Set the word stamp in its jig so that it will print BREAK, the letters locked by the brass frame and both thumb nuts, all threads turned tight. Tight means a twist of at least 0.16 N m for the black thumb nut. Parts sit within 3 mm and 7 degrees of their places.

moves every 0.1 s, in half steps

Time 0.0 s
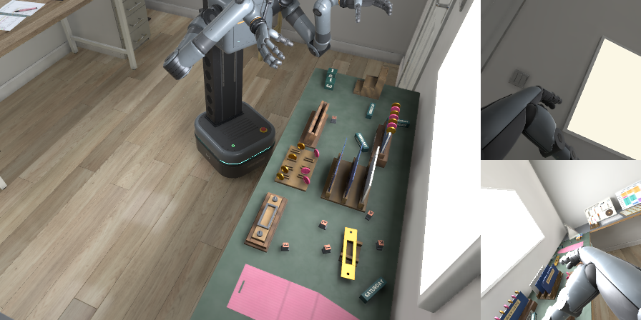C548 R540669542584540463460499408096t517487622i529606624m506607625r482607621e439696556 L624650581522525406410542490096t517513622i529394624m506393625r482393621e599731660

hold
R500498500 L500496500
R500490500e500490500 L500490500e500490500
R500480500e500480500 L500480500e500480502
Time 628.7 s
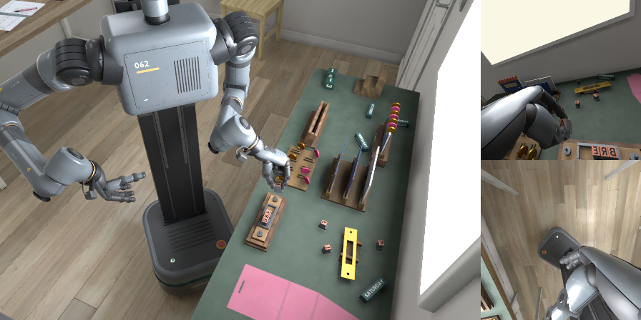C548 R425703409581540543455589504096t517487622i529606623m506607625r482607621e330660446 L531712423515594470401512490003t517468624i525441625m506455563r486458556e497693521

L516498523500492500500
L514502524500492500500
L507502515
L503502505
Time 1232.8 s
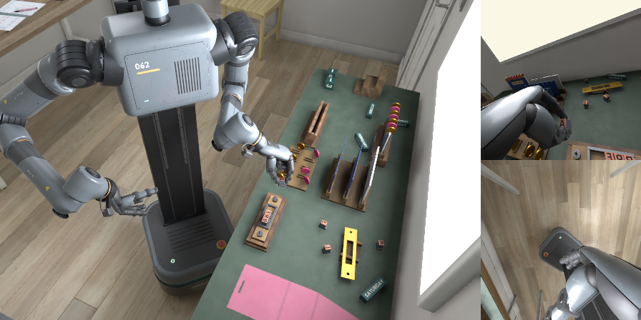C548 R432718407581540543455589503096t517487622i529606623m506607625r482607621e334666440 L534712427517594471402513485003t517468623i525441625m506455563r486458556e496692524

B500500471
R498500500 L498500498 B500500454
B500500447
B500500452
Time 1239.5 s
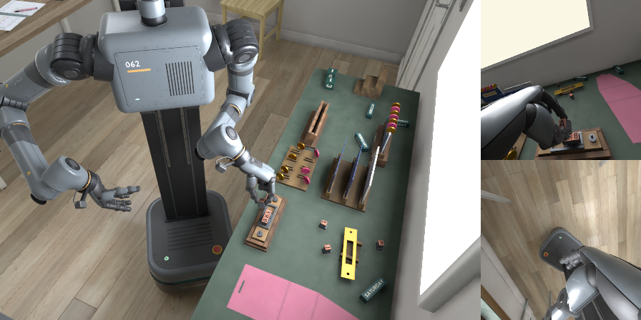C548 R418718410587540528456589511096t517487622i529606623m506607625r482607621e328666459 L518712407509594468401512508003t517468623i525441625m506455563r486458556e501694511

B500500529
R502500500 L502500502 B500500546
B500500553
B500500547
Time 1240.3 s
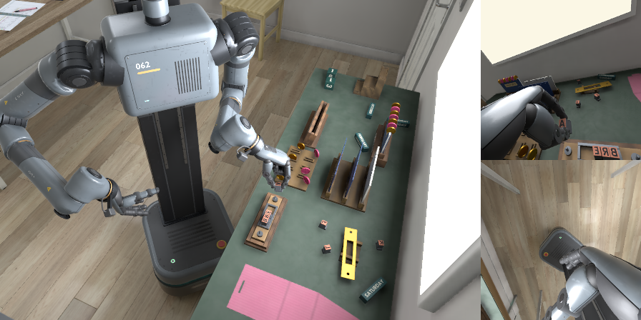C548 R432718407581540543455589503096t517487622i529606623m506607625r482607621e335666439 L530712422514594470401512490003t517468623i525441625m506455563r486458556e495693521

hold
hold
hold
hold
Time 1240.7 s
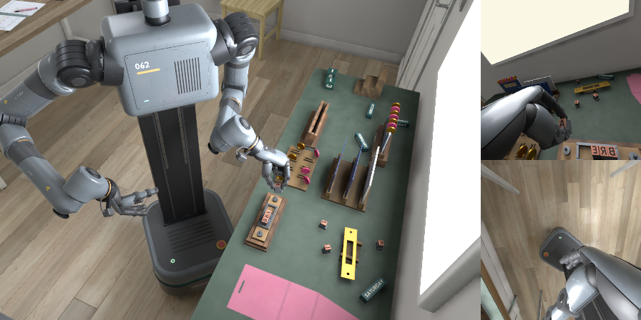C548 R432718407581540543455589503096t517487622i529606623m506607625r482607621e334666440 L530712422514594470401512491003t517468623i525441625m506455563r486458556e495694520

L500500502
L507498511502496500500
L513496520502494500500
L516500523500492500500
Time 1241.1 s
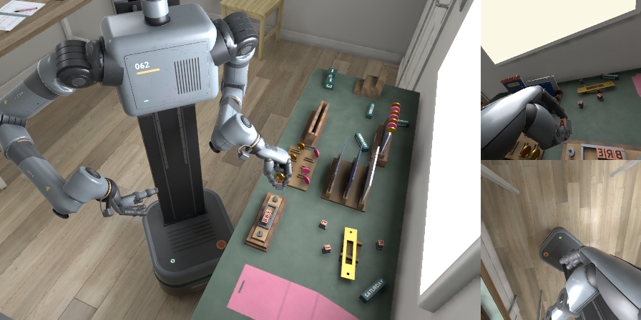C548 R432718407581540543455589503096t517487622i529606623m506607625r482607621e334666440 L532711425515594471402512488003t517468623i525441625m506455563r486458556e495693522

L514502524500492498500
L507502515
hold
L502500500
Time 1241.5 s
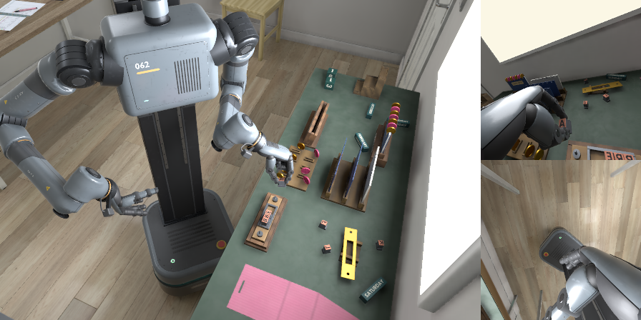C548 R432718407581540543455589503096t517487622i529606623m506607625r482607621e334666440 L533712427517594471402513485003t517468623i525441625m506455563r486458556e494692524

hold
B500500498
B500500488
B500500471
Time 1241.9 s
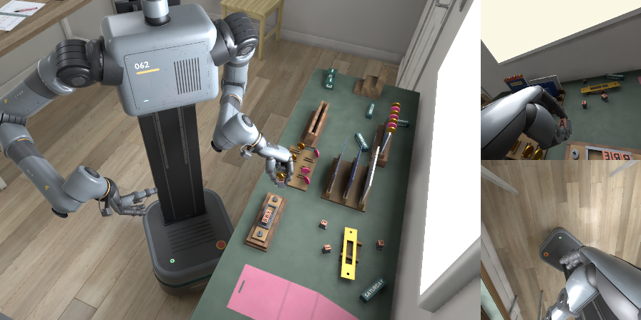C548 R430718408582540541455589504096t517487622i529606623m506607625r482607621e334666441 L533712425516594471402513487003t517468623i525441625m506455563r486458556e495692523

R498500500 L498500498 B500500454
B500500448
B500500452
B500500467
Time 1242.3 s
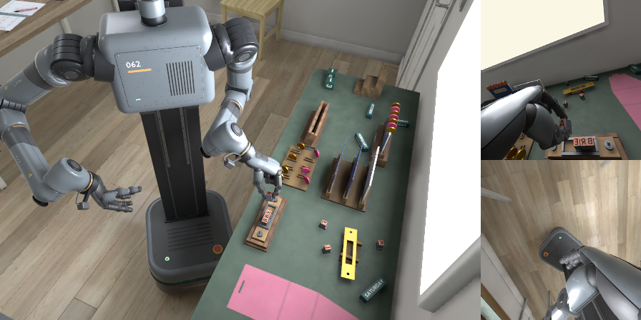C548 R419718410587540529456589511096t517487622i529606623m506607625r482607621e329666457 L522712412512594469401513502003t517468623i525441625m506455563r486458556e500692515

B500500486
R504500499 L504500501
hold
hold
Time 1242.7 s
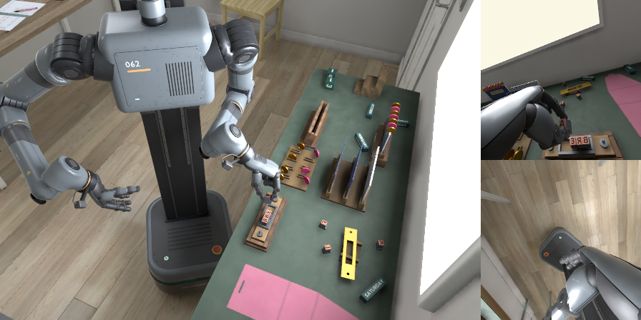C548 R418718410587540528456589511096t517487622i529606623m506607625r482607621e328666460 L522712412511594469401513503003t517468623i525441625m506455563r486458556e501692514

hold
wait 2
L500500500
hold
hold
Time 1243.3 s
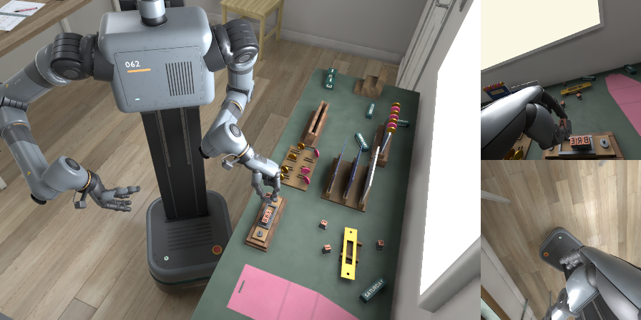C548 R418718410587540528456589511096t517487622i529606623m506607625r482607621e328666459 L522712412512594469401513503003t517468623i525441625m506455563r486458556e501692514

L492498492500504502500
L484496483500506502500
L481498480500506500500
L481502482500508500500e517506484
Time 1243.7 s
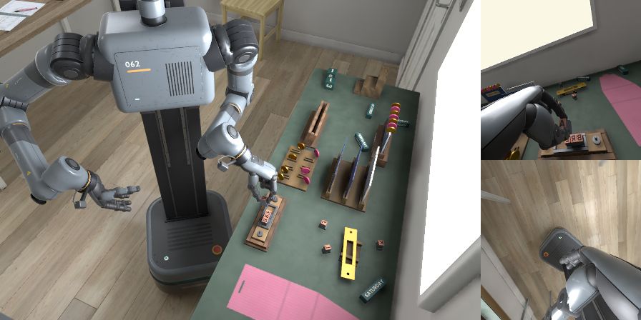C548 R418719410587540528456589511096t517487622i529606623m506607625r482607621e328666460 L519711408510594468401512507003t517468623i525441625m506455563r486458556e500693511

L489502488e521504491
Le510500498
L500500500
hold
B500500502
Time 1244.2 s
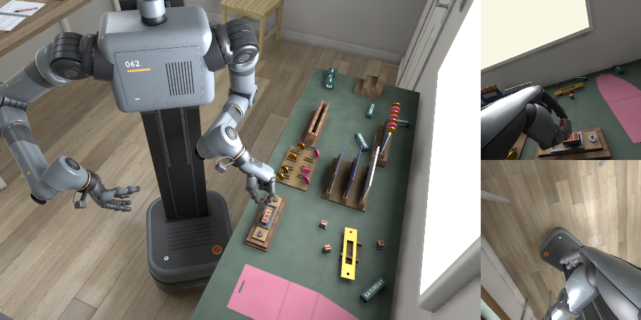C548 R418718410587540528456589511096t517487622i529606623m506607625r482607621e328666460 L518712407509594468401512508003t517468623i525441625m506455563r486458556e503693510

B500500512
B500500529
R502500500 L502500502 B500500545
B500500552
